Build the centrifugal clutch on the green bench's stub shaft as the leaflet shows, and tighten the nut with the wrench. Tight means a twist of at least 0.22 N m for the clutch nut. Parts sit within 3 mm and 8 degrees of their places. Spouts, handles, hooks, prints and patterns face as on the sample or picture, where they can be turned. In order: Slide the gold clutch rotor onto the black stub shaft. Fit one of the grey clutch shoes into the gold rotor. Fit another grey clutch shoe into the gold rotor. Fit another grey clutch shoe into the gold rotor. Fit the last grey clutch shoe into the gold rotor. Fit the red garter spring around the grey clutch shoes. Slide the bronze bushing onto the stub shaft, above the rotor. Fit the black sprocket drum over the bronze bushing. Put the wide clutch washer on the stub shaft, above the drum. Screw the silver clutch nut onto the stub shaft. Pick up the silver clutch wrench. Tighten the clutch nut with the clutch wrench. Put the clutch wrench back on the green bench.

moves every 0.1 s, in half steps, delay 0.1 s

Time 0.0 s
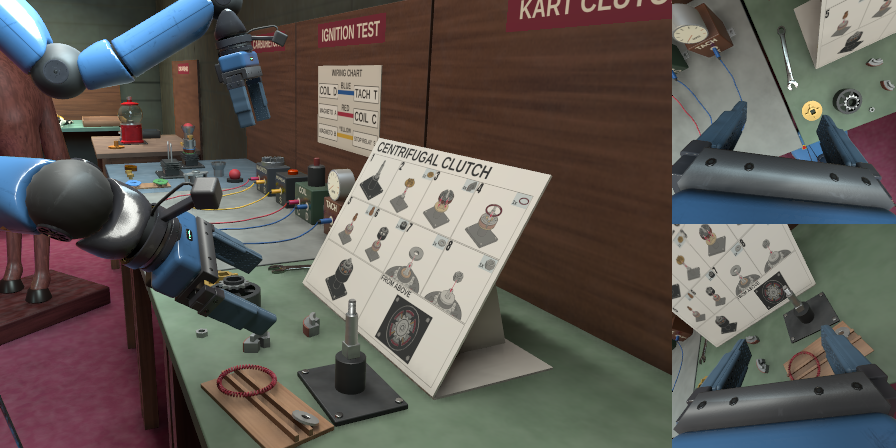C515 R477562412570556544526537411094e361521414 L459524541525597501484505401094e374501522

hold
L512492500499500496500
L530482502498500489500
L556474505495498481500
L578470507493498474500
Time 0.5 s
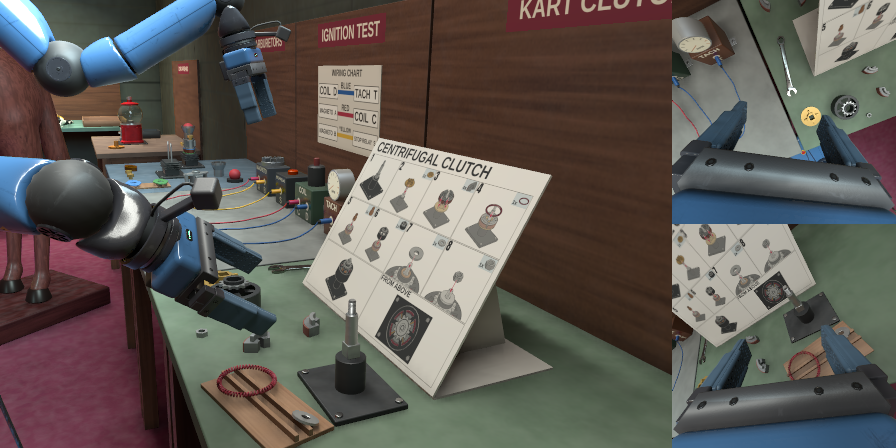C515 R477562412570556544526537411094e361521414 L465520541533594499485504401094e376498523

L590470507493500472500
L594474508493500470500
L596476508493498470500
L596478508494498468500
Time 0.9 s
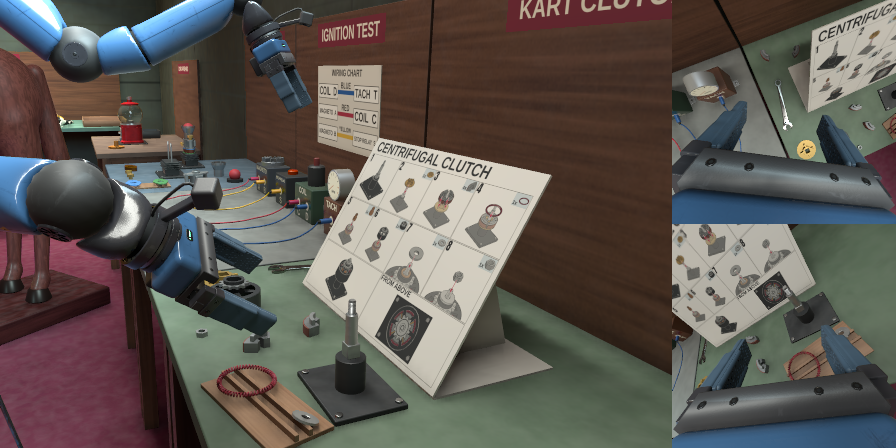C515 R477562412570556544526537411094e361521414 L486515543552585494486502401094e383491525

L596480508494498468500
L594484508493500470500
L584490508495500473500
L566498506496498477500
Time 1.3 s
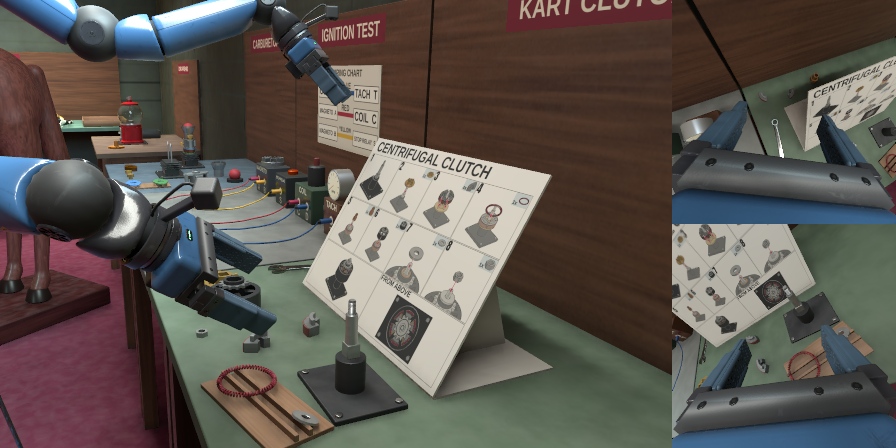C515 R477562412570556544526537411094e361521414 L506512544569572491487500401094e390482528

L540500504497500485500
hold
R498498500 L502498500
hold
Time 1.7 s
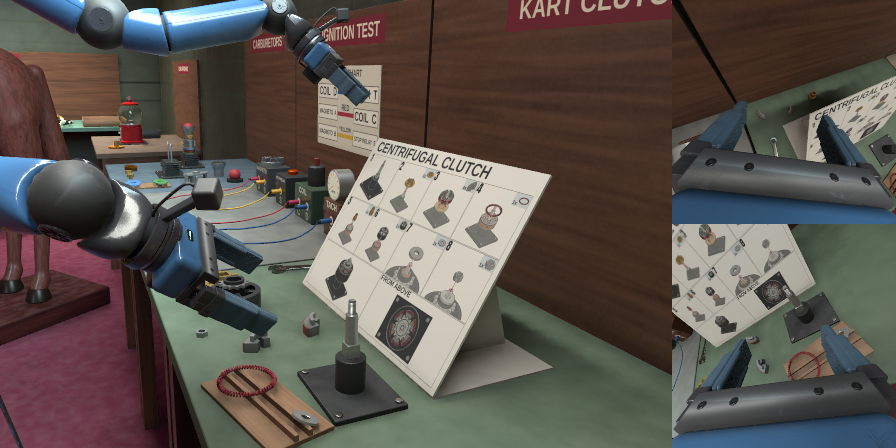C515 R477562412570556544526537411094e361521414 L511512545573567490487500401094e392478528

hold
L498500502
R502500502 L497500504500498500500 B500500499
R501500506500498500500 L497500507 B500500497
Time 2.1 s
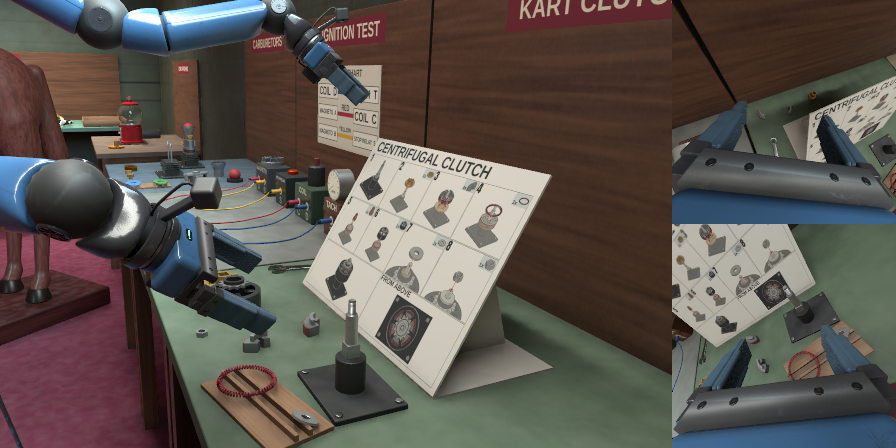C515 R477562412570556543526537411094e360521414 L511512545573567490487500401094e392479528

R500500508 L494500509 B500500496
R502498511500498500500 L492500513500498500500 B501500495
R502498513500498500500 L489500514 B501501494
R504498513500498500500 L489500516500496500500 B501501493
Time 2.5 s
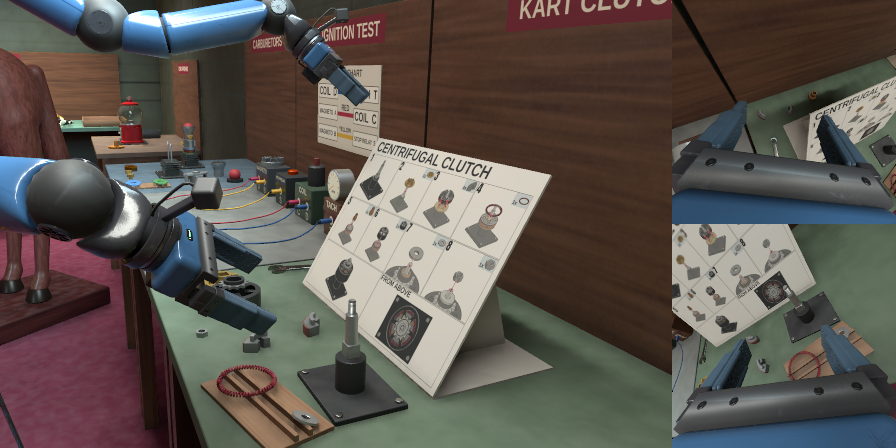C515 R477562412570556544526537411094e360521413 L511512545573567490487500401094e392480529

R503500517500496500500 L488500520 B500500492
R503500519500496500500 L486500524500496500500 B500500491
R505500519500496500500 L484498526500496500500 B501501489
R505498521500494500500 L482498528500496500500 B501501488
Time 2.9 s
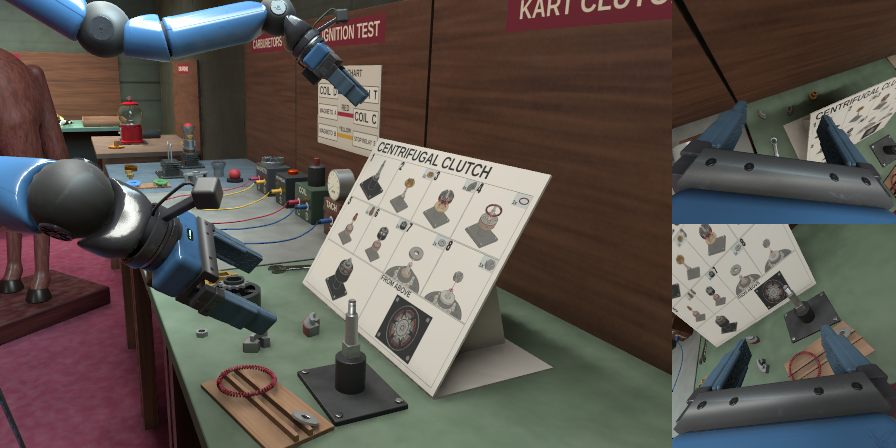C515 R477562412570556543525537411094e360521412 L511512545573567490487500401094e392483529

R505498525500494500500 L482498530500494500500 B501501487
R504500529500494500500 L481502534500494500500 B501501487
R505500529500494500500 L479500536500494500500 B501501486
R507500531500494500500 L478498538500494500500 B501500484
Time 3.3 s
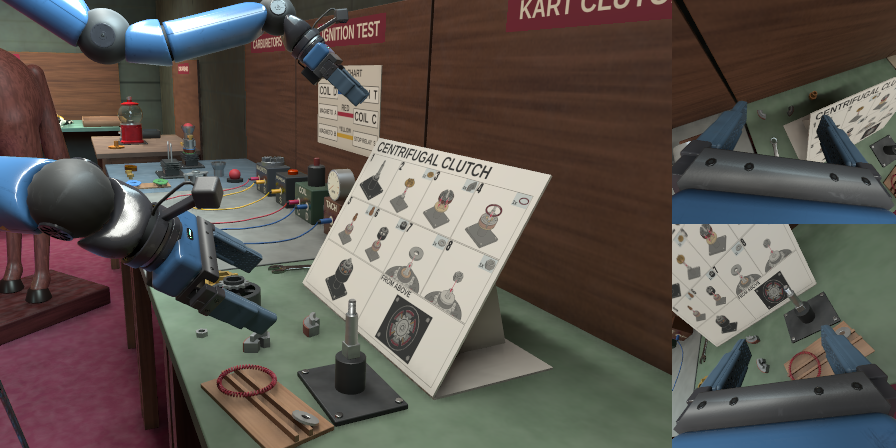C515 R477562412570556544526537411094e359521410 L511512546574567490487500401094e392486529

R507500533500494500500 L474500540500494500500 B501501483
R505500533500494500500 L474498542500492500500 B502501483
R505500535500492500500 L473498544500492500500 B502501482
R508498539500492500500 L473500546500492500500 B501501481
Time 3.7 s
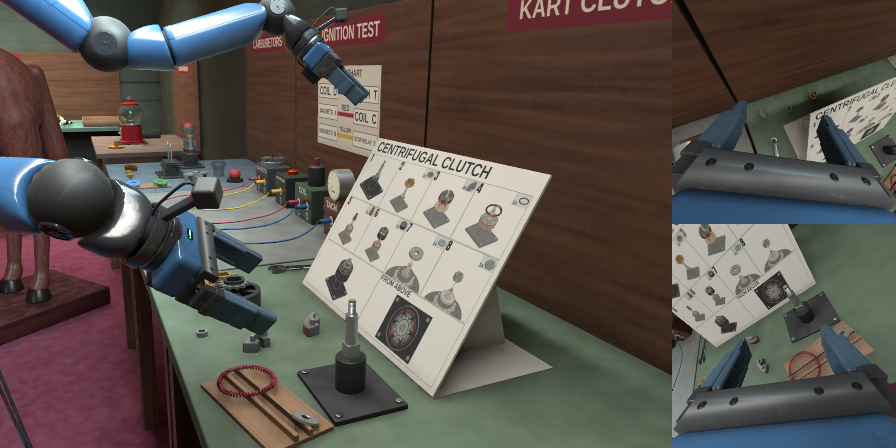C515 R477562412570556543526537411094e359522408 L511512545574567490487500401094e393489529

R510498539500492500500 L472502547500492500500 B501501480
R507498540500492500500 L468500549500492500500 B502501479
R507498540502492500500 L469498551500492500500 B502501479
R508500542502490500500 L470500552500492500500 B501501479
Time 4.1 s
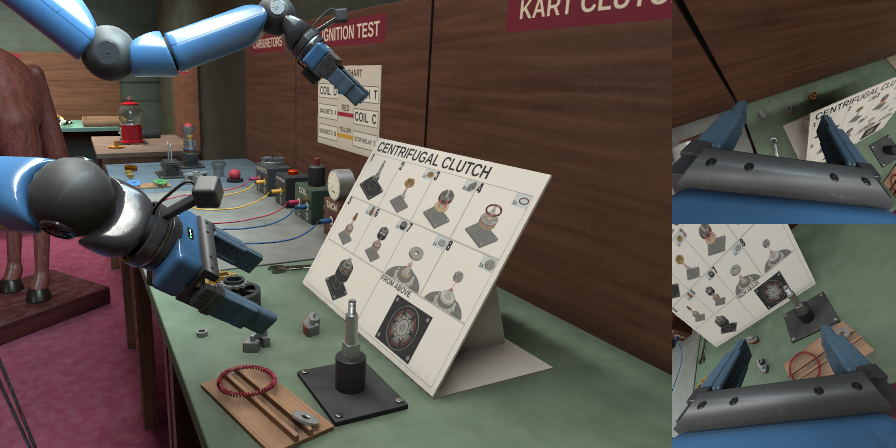C515 R477562412570556543525537411094e358522406 L511512546574567490487500401094e394493529

R509500544500490500500 L467500553500492500500 B501501478
R507500544500490500500 L466498555500490500500 B502502477
R508498546500490498500 L465500556500490500500 B502502477
R509498547500490500500 L466500556500490500500 B502501476
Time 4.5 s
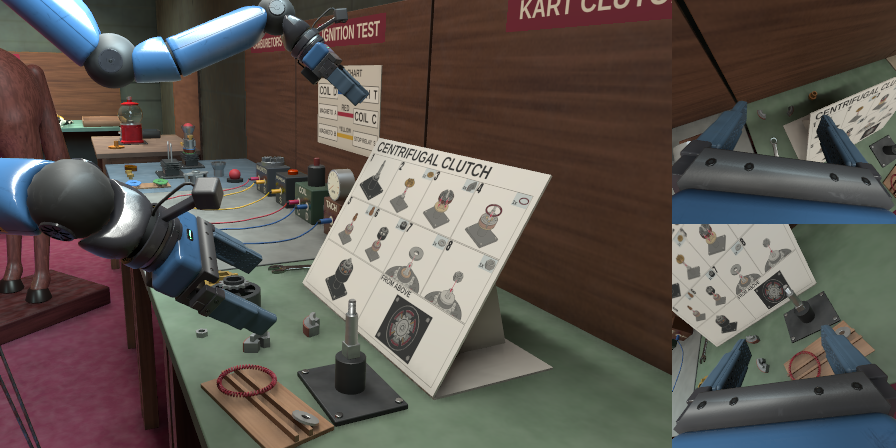C515 R477562412570556544526537411094e358522404 L511512546574567490487500401094e395497529

R508500547500490500500 L465500559500490500500 B502501476
R509500545500490500500 L466498556502490500500 B502501476
R510500545500490500500 L465500557502490500500 B502502476
R509498547500490500500 L464500560500490500500 B502502475
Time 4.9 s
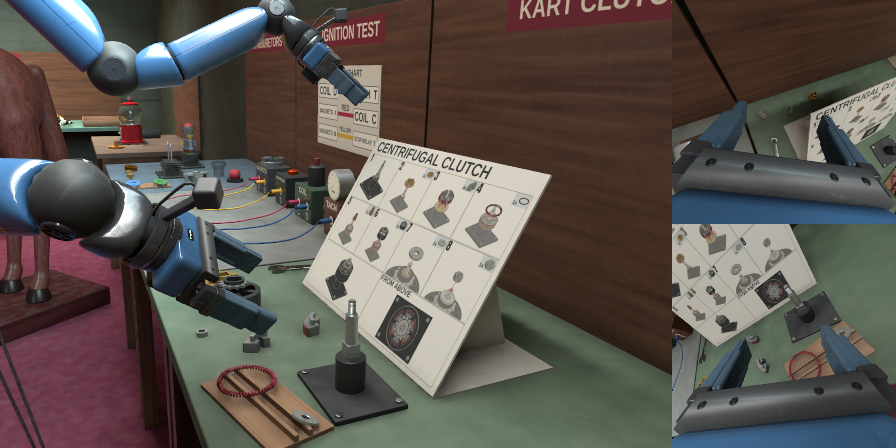C515 R477562412570556544526537411094e357522402 L511512545574567491487500401094e396500528

R508498549500490500500 L463500559500490500500 B502501475
R509500549500490500500 L464500559500490500500 B502501476
R509500547500490500500 L465500558500490500500 B502501476
R510498547502490500500 L463500557500490500500 B501502475
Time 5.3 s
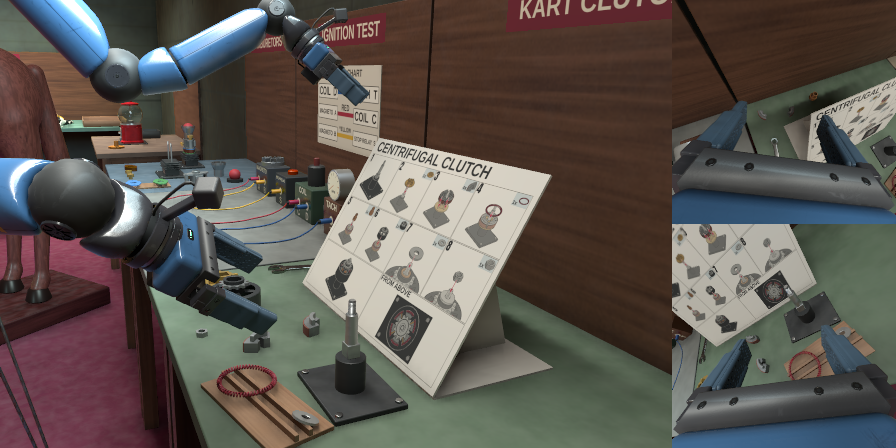C515 R477562413570556544526537411094e357521401 L511512546574567491488500401094e397503527

R509500547502490500500 L465500558500490500500 B501501475
R508500546500490500500 L464498559501490502500 B502501476
R509498547500490500500 L464498558500492500500 B502501476
R509498545500492500500 L467500556500492500500 B502502477
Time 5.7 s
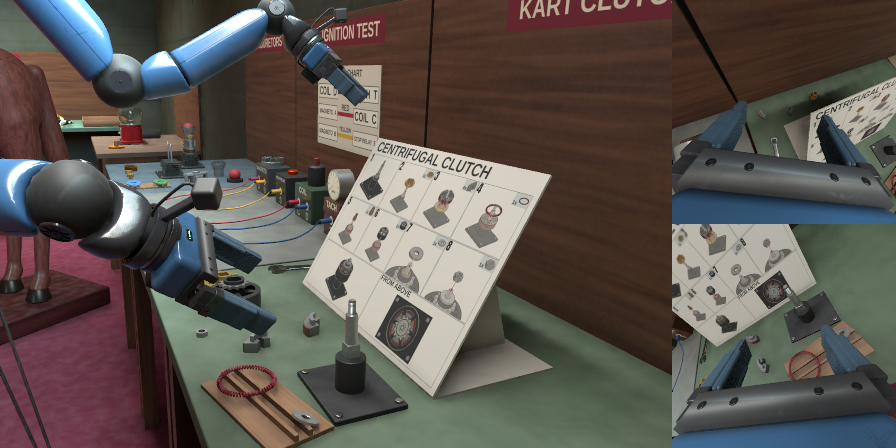C515 R477562412570556544526537411094e357521399 L511512545574567490487500401094e399505526

R508500546500492500500 L467502555500490500500 B502502477
R507498546500490500500 L466500556500490500500 B502501477
R507498544500490500500 L467500555500490500500 B502501478
R507500540500492500500 L468498551500492500500 B501501479
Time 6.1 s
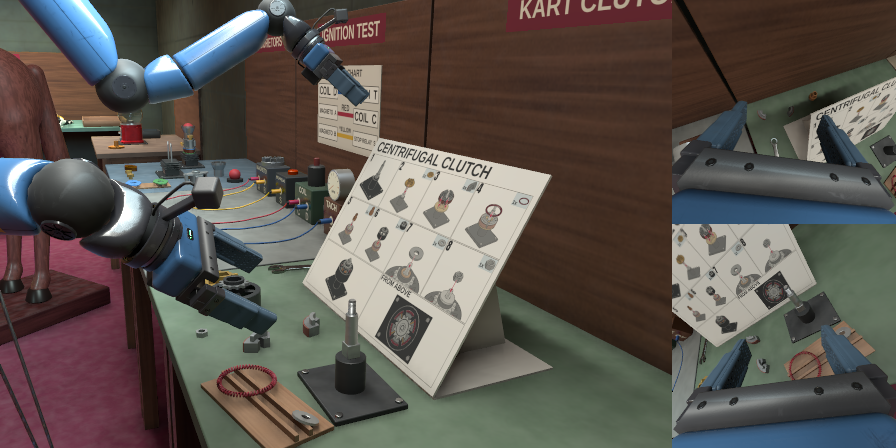C515 R477562412570556544526537411094e357521398 L511512546574567491487500401094e400507525

R507500540500492500500 L467500548501492502500 B501501479
R508498540500492500500 L469498550500492500500 B501501479
R508498538500492500500 L471498548500492500500 B502501480
R509500538500492500500 L473500546500492500500 B502501481
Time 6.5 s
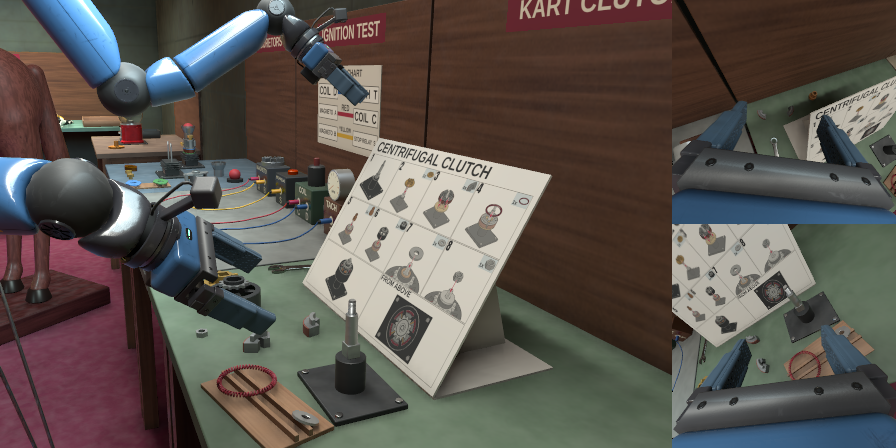C515 R477562412570556543525537411094e356520397 L511512545574567490487500401094e402509524

R508500536500492500500 L474502543500492500500 B502501482
R505500533500492500500 L476500541500492500500 B501502483
R505498531500494500500 L477498539500494500500 B501501483
R505498531500494500500 L476500540500494500500 B501501484
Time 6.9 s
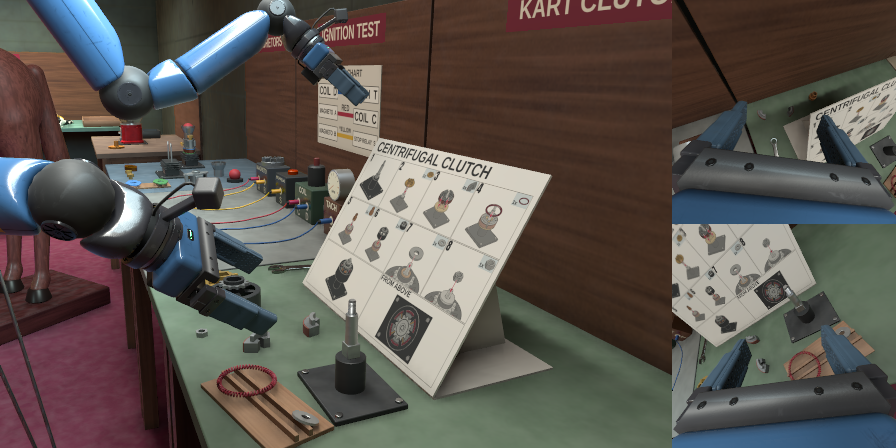C515 R477562412570556543525537411094e356520397 L511512545574567490487500401094e403510523

R504498528502494499500 L476500536500494500500 B501501485
R505500525502494499500 L481498531500494500500 B501501486
R505500525500494500500 L483500531500494500500 B501500487
R506500522500494500500 L484500528 B501500489
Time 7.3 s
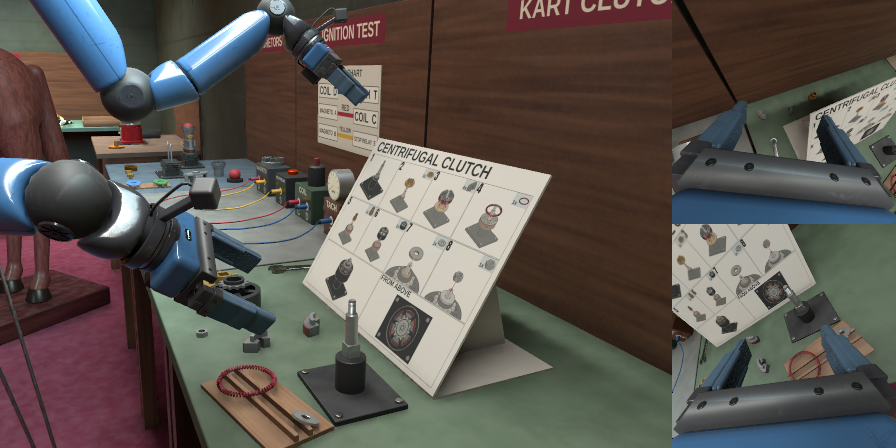C515 R476562412570556544526537411094e356520397 L511512545574567490487500401094e404511522

R505500520500496500500 L484500524501496502500 B501501490
R503498520500496500500 L486498523 B501501490
R502498518 L489498521500496500500 B501501491
R502498515500498500500 L490498518 B500500493
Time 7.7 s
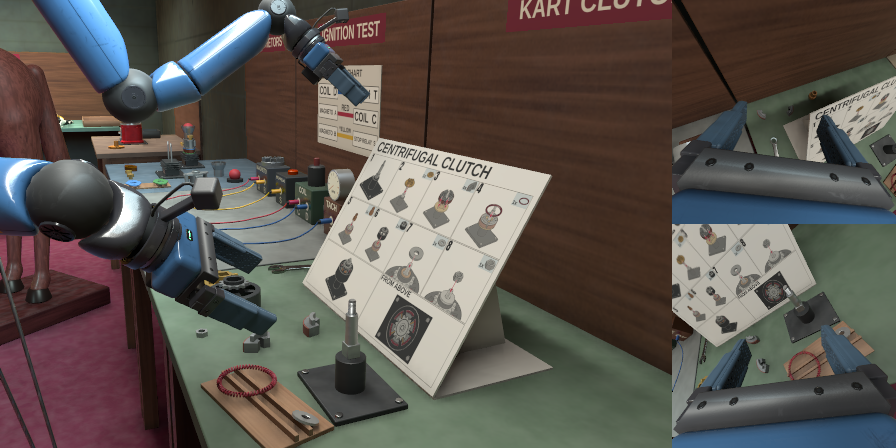C515 R477562412570556544526537411094e357519397 L511512545574567490487500401094e405511521

R502500511500498500500 L490500514500498500500 B500500494
R501500509500498500500 L492500510500498500500 B500500495
R500500507500498500500 L493500507 B501500496
L497500507
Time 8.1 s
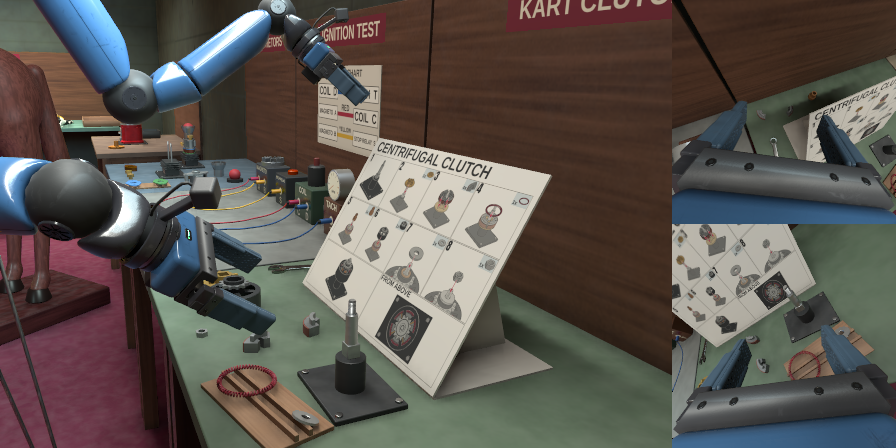C515 R476562412570556543526537411094e356519397 L511512545574567490487500401094e405511521

R501500502 L498500504
R502500499 L500500500 B500501500
R499498498 L499500498
R495498496 L496500498 B501502499
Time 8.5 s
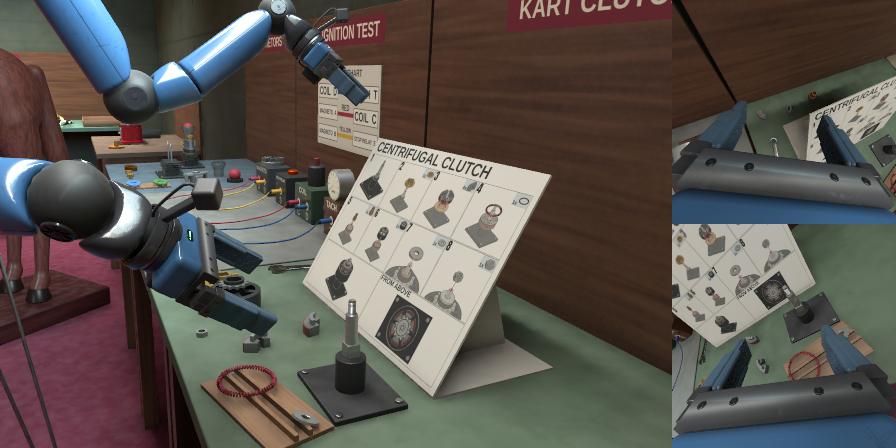C515 R477562412570556543526537411094e357519397 L511512545574567490487500401094e405511521

R494498494 L494500494 B502503500
R493500493 L493498493 B502504500
R493502493 L493500493 B502505500
R491500494 L493500493 B503506500
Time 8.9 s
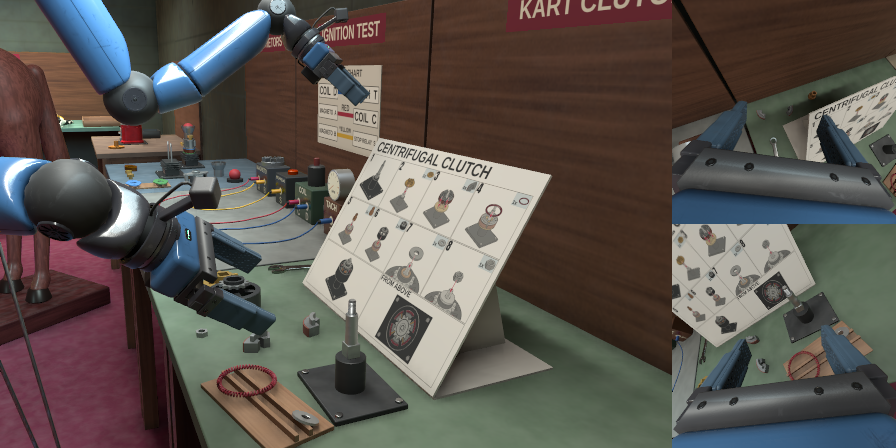C515 R476562412570556543525537411094e356519398 L511512545574567490487500401094e405512521

R490498492 L490500492 B504507500
R489498491 L488500489 B504507500
R488500489 L487500487 B505507500
R487500487 L487498487 B505508500
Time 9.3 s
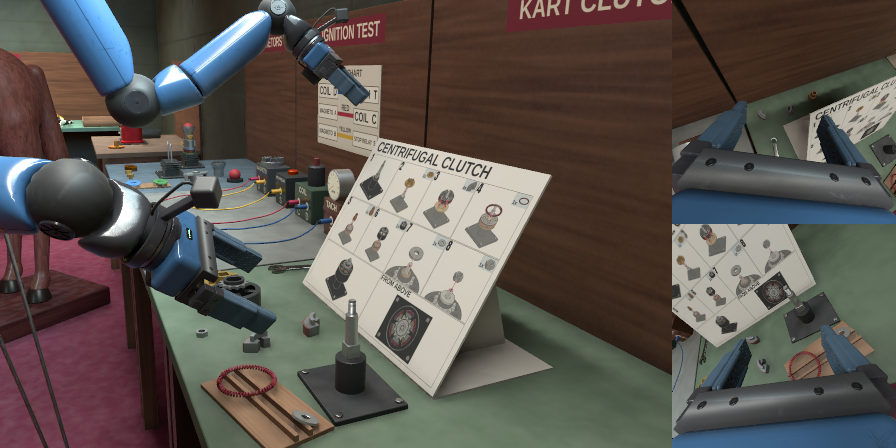C515 R477562412571556543526537411094e357520400 L511512545573567490487500401094e406513522

R486500486 L487498487 B505509500
R486500486 L486500486 B505509500
R485500488 L485500488 B505509500
R485500488 L485500488 B505509501
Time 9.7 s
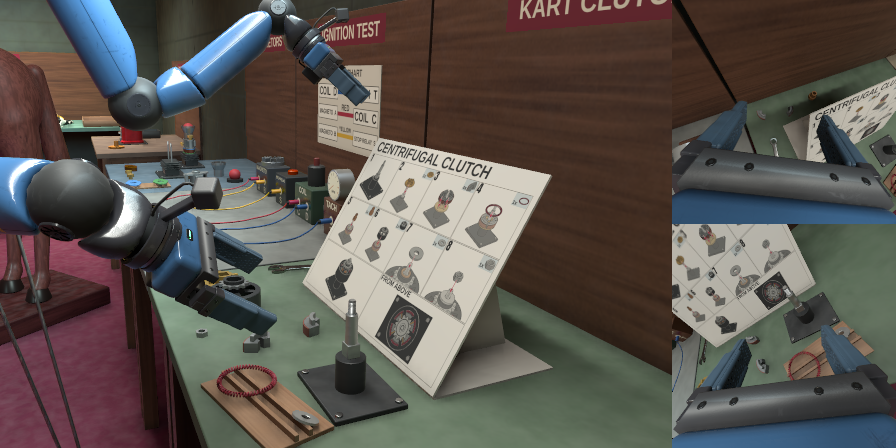C515 R477562412571556543525537411094e358520403 L512512545574567490487500401094e406515523

R484500487 L484500487 B505509501
R486498486 L484500487 B505509500
R487500487 L487500487 B505508499
R487500487 L487500487 B505508500
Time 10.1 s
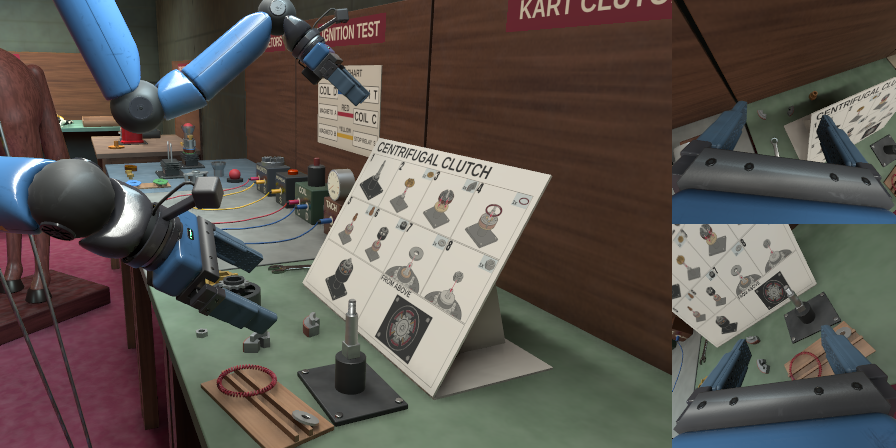C515 R477562413571556543526537411094e358521406 L511512546574567490487500401094e407516525

R488500489 L488500489 B504507501
R489500491 L491498489 B504507500
R489498491 L489498491 B504506500
R490498492 L489498491 B503506500
